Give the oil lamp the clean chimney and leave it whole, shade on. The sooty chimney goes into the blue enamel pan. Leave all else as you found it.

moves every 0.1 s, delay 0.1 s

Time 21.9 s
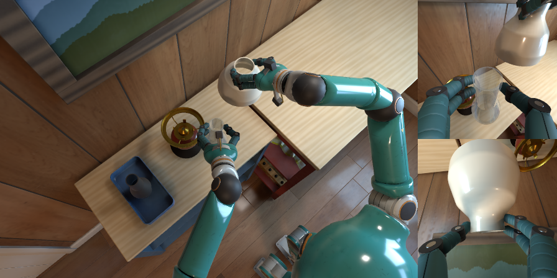C569 R525675369451559564421500439054t500464645i512535646m488535647e619678342 L505700332492550586600500510040t500529645i512472646m488471647e487687214

L456492528500506500500
L454499530501505500500
L456506529501505500500
L461511525501505500500e502515529
L473516516
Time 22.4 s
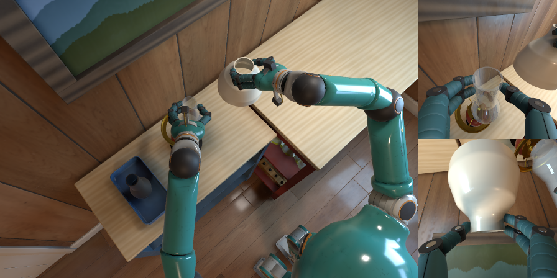C569 R525676369451559564421500439054t500464645i512535646m488535647e619678342 L483693347501550586600499500040t500529645i512472646m488471647e487693228

L486518508
L495512502500500501500
hold
hold
L501509500
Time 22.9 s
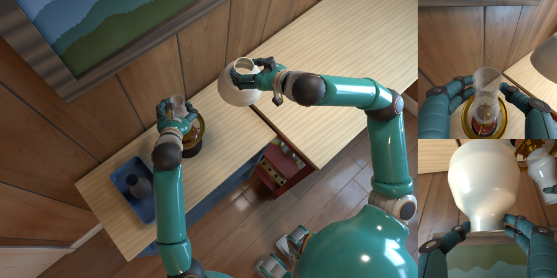C569 R525675369451559564421500439054t500464645i512535646m488535647e619678342 L475700352503550587600500497040t500529645i512472646m488471647e486697233

L501518501499500501500
L500523501
L500520500
L500517499
L500512499
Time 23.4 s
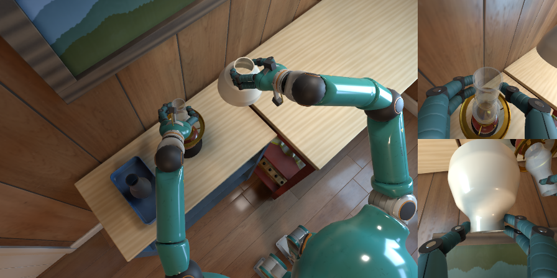C569 R525676369451559564421500439054t500464645i512535646m488535647e619678342 L476709352503551586600501497040t500529645i512472646m488471647e484700231

L500511500
L501510500
L501506500
hold
hold
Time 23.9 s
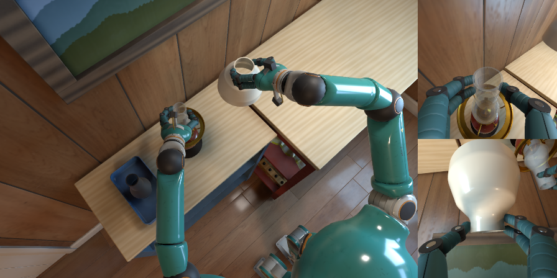C569 R525676369451559564421500439054t500464645i512535646m488535647e619678342 L476714352503551586600501497040t500529645i512472646m488471647e483703230

Lt500495499i500504499m500504499
Lt500501500i500501500m500501500
Lt500502500i500498500m500498500
L500501500t500503500i500497500m500497500
Lt500503500i500496500m500496500
Lt500502500m500498500
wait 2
R495499497500499500500 L500494496t500508500i500492500m500492500
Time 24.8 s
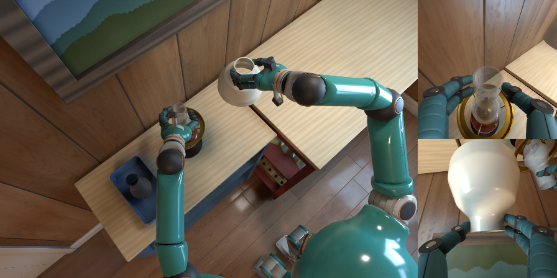C569 R525676369451559564421500439054t500464645i512535646m488535647e619678342 L476714352503551586600501497048t500533646i512468647m488468647e483703230

R486499494500495500500 L499486488t500511500i500489500m500489500
R474498489500491500500 L497475478
R465497484500487501500 L495468470
R458496481500485501500 L487470465t500505500i500494500m500495500
R456497481499484500500 L475480463t500512500i500487500m500488500e496495473
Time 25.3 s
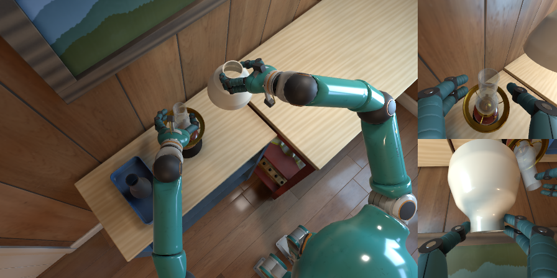C569 R515675365443559558429500430054t500464645i512535646m488535647e613679340 L474705344502551586600501497068t500543646i512458647m488458647e482700223

R454497481499484500500 L465488462t500515500i500485500m500485500
R454497481500483501500 L460494463
R456503483500484501500 L461498464
R461510487500486501500 L463498466
R467519493500490501500 L468497471
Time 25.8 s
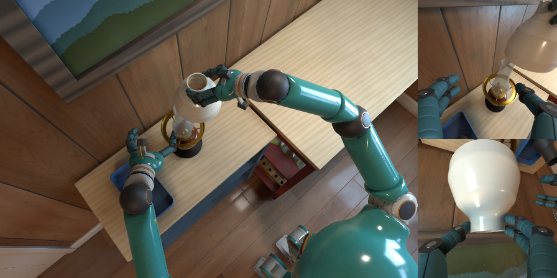C569 R490675354429560537453499412054t500464645i512535646m488535647e595682330 L457699324503551586600501497098t500558646i512443647m488443647e480700210

R475528498 L475498478i500499500
R483530501 L485499487
R490525503500500500500 L494500495
R495516502e500505505
R498507501
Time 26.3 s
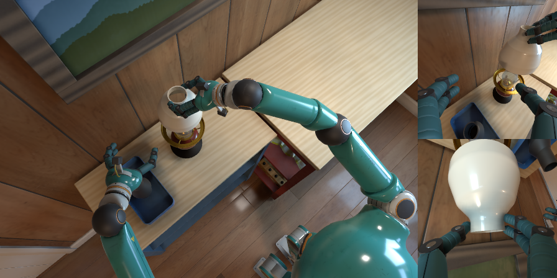C569 R478688352425559531461498408054t500464645i512535646m488535647e587690328 L446698313503551586600501497100t500559646i512442647m488442647e479702207

hold
hold
hold
R501509499500500499500
R501520499499500498500
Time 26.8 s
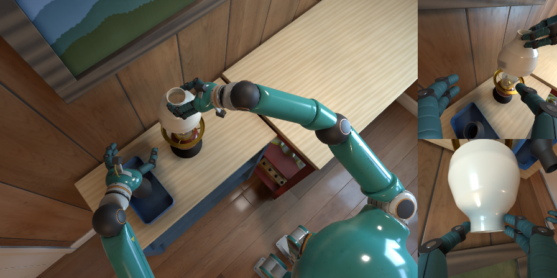C569 R477690353425559531461498408054t500464645i512535646m488535647e587690329 L446698313503551586600501497100t500559646i512442647m488442647e479702207

R501530500
R501534501
R501532500
R501527500
R500524499e506507509
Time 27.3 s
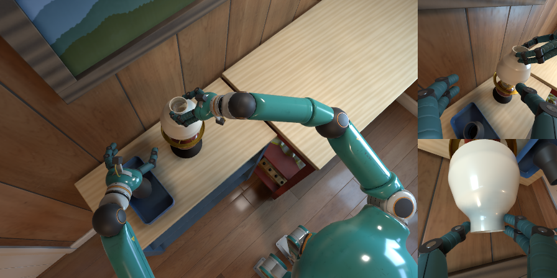C569 R477705353427561530461498408054t500464645i512535646m488535647e591697337 L446698314503551586600501497100t500559646i512442647m488442647e479702207

R500524499
R500520499
R501516500
R501512500
R500510499
